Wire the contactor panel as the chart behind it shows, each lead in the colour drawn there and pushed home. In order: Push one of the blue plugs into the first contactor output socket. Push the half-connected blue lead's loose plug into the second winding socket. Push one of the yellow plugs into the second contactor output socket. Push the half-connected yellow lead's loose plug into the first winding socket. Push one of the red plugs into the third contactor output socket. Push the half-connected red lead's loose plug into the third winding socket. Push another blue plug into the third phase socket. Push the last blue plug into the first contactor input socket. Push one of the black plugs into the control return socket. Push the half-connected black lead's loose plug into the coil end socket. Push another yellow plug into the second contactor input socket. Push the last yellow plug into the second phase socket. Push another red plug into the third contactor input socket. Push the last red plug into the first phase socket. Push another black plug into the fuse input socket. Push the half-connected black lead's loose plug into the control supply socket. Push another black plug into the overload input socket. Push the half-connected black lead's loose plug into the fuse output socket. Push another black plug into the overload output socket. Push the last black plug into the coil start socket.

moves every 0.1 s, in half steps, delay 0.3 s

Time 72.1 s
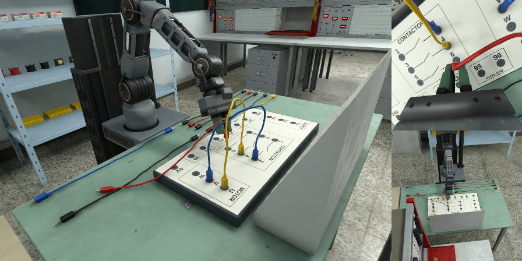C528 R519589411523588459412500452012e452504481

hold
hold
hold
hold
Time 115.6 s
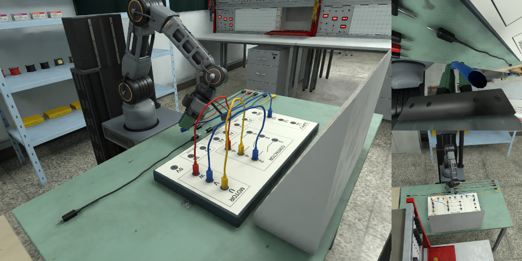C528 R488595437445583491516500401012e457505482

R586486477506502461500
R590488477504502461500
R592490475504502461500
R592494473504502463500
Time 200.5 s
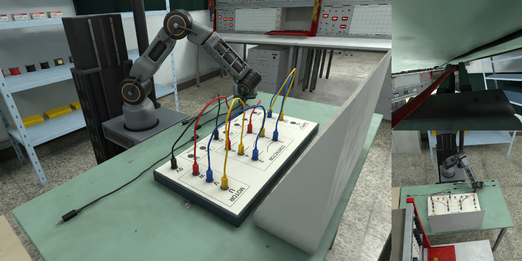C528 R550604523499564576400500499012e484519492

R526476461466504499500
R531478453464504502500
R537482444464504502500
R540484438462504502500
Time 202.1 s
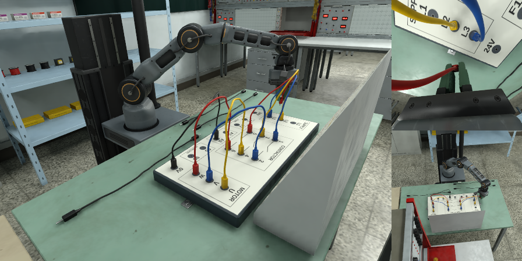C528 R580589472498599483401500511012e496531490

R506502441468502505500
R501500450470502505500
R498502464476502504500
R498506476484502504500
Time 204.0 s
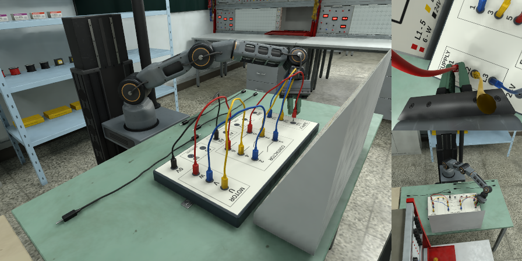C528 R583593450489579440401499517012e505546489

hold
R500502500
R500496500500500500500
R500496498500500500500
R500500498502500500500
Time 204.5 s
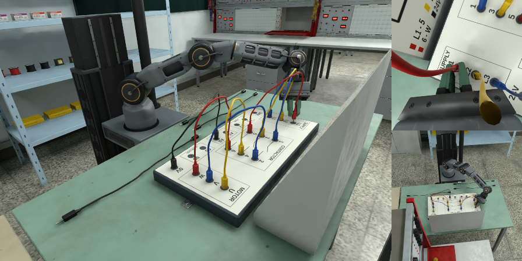C528 R583595449490578439401500517012e505546489

R498506498
R500508498
hold
R500502500
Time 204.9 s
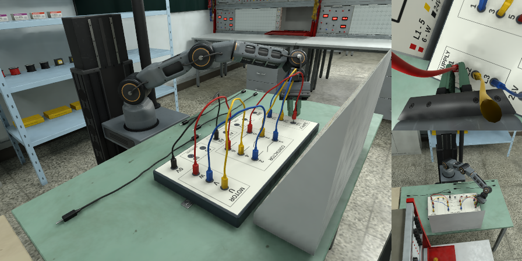C528 R583595449489579439401500517012e505546489

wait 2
R500510500
R500518500
R500520500
R500514500
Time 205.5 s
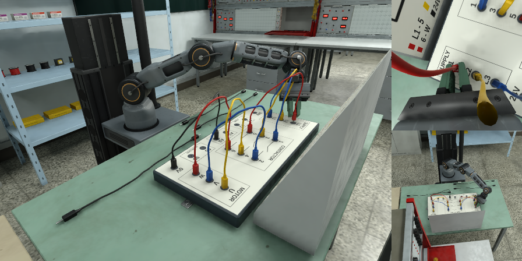C528 R583595449490579439401500517012e505546489

R500508500
R500502500
hold
hold
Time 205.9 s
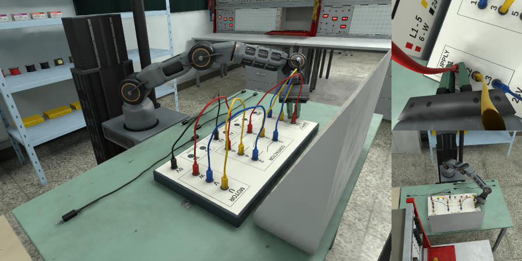C528 R583597449490578439401500517012e505547489

R500500500
R500500500500500500510
hold
hold
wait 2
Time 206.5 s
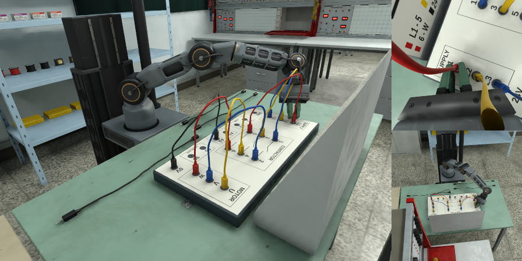C528 R583597449490578439401500517012e505547489

hold
R500496498
R497484490
R496470482
R496462478
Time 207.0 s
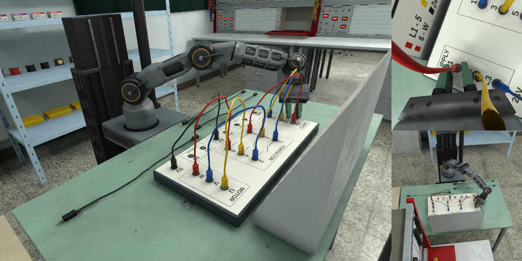C528 R583597449490579439401500517022e505547489

R496462478
R497476486
R499492494
hold
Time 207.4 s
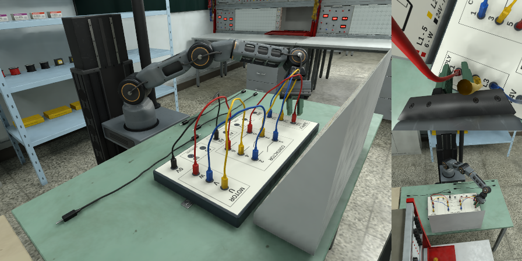C528 R583591446490579439401500517022e504545488

R500500500500500500486
hold
hold
hold
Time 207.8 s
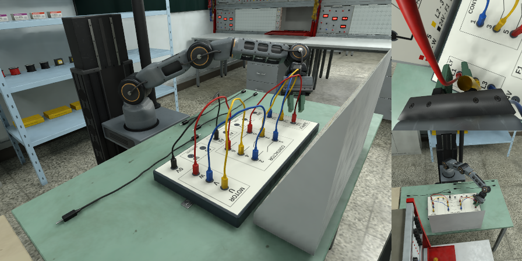C528 R582588444490579439401500517022e504545487

hold
hold
R500504500
R500518500
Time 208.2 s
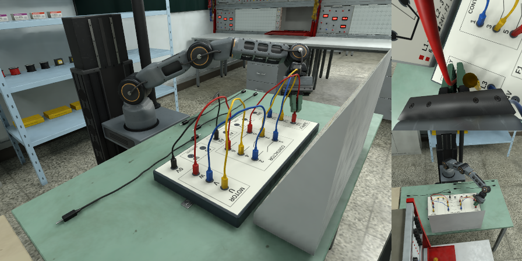C528 R582588444490579439401500517006e504545487

R500532500
R500534500500500500497
R500540500
R500538498
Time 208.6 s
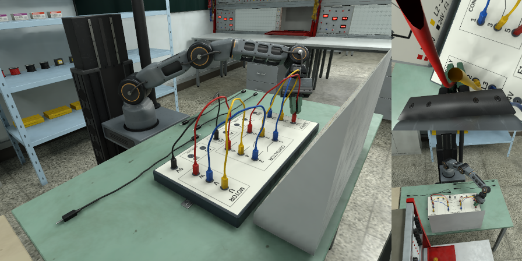C528 R583590444490578439401501517006e504545487

R500538498502500504505
R500520498502500504504
R500502498
R500498498
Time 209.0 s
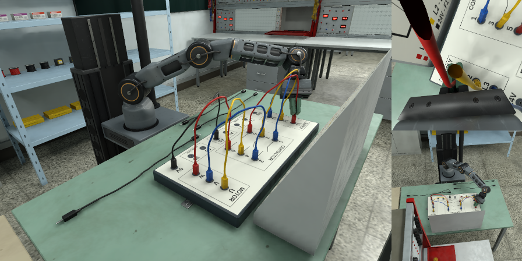C528 R582591445491578438401502517004e504545487

hold
R500498498
hold
hold
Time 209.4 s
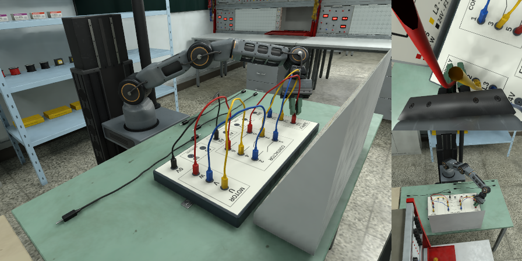C528 R582591444490579439401500517006e504545487

R500500500500500500497
hold
R500500500500500500504
hold
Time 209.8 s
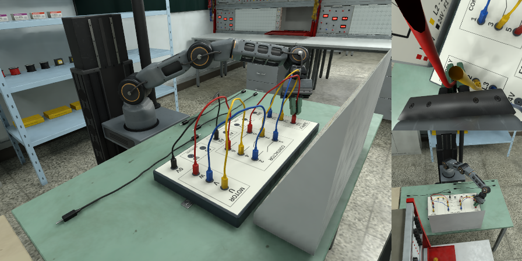C528 R583591444490579439401500517004e504545487

R500500500500500500518
hold
hold
hold
R500498500
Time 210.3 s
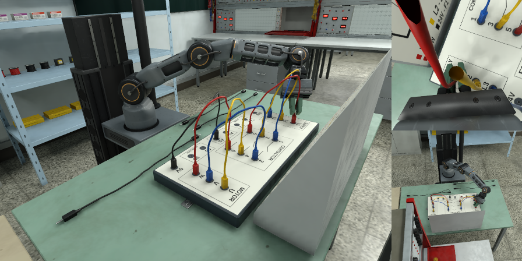C528 R583591444490578439401500517014e504545487

R501494506
R501486512502498500500
R504476524504494500500
R505468534508488499500
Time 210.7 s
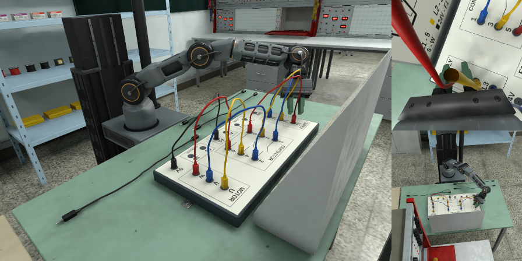C528 R583590444490578439401500517022e504545487

R506462540512482499500
R504458540516476498500
R500460540518472500500
R496460537520470500500
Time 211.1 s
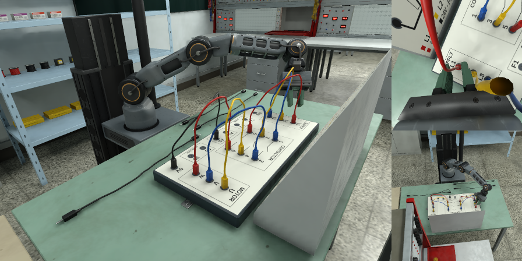C528 R583586449493580441401500512022e503542489

R493464535520468502500
R487468533521468504500
R483474534521470504500
R477478532521470506500
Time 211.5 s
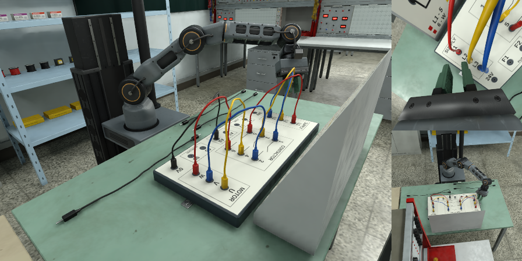C528 R583576459506589454401500488022e497532491

R471482531521470508500
R467486529519470508500
R465490528519470508500
R460494524519470510500
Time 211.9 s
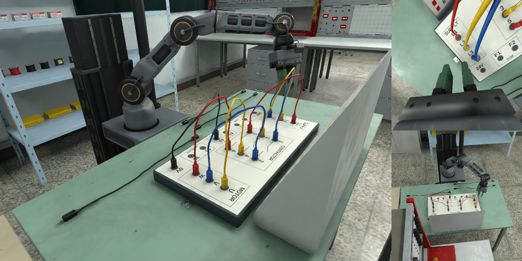C528 R580571466511594468406500467022e490524491

R456496523517468512500
R454498521517468512500
R454502519516470515500
R451504517516470515500
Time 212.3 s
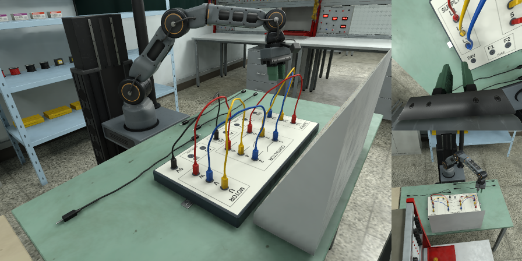C528 R571568472509599486418500443022e483517491

R449506517516470517500
R447508513514470517500
R449510511512470517500
R449512509510470519500
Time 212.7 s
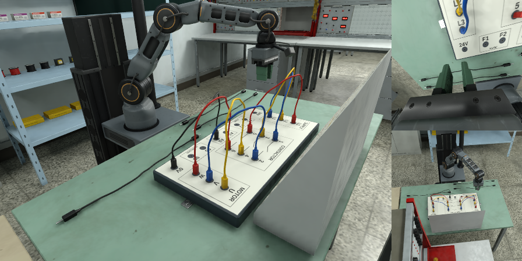C528 R560569477501600500434500425022e477513491

R448514507510470519500
R450516507510470519500
R450516505508468519500
R450520501506468519500
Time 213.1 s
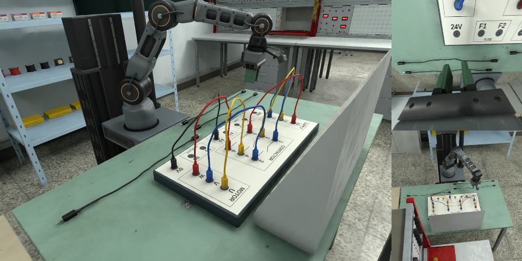C528 R550571479488599507450500413022e473511491

R452522501506470519500
R454522499504470520500
R455522496502468522500
R457524496502468522500
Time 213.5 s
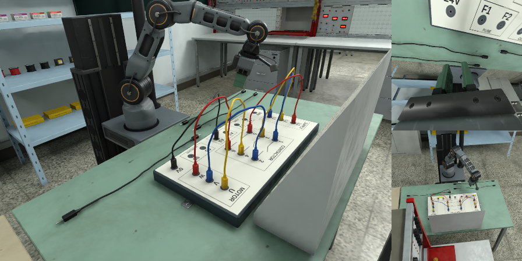C528 R537575480470595508475500403022e470509491

R459526494502470520500
R459526492500470520500
R461526492498468520500
R465526491496468521500
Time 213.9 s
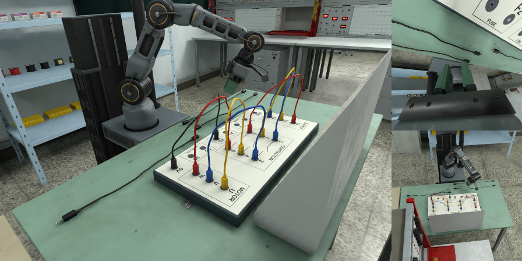C528 R528581479455589501499500400022e470509492

R467526491496470521500
R467526491494470519500
R469526489492468519500
R471524489492468519500
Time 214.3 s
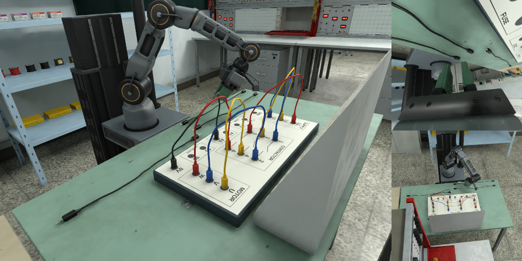C528 R519586477443581487523500403022e471509493

R475524490492470519500
R477522490492470517500
R479520488490468517500
R481516490487468515500
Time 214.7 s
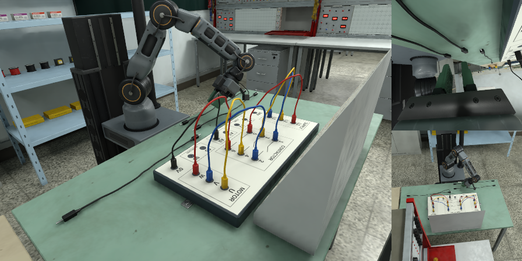C528 R512592475437571468546500411022e472510495

R485516491487470515500
R489514491489472513500
R495508494493484507500
hold
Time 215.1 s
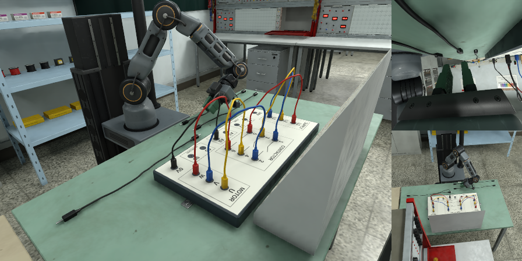C528 R508596472439559447566500425022e474511498

hold
R498504496496492504500
R495506494493486507500
hold
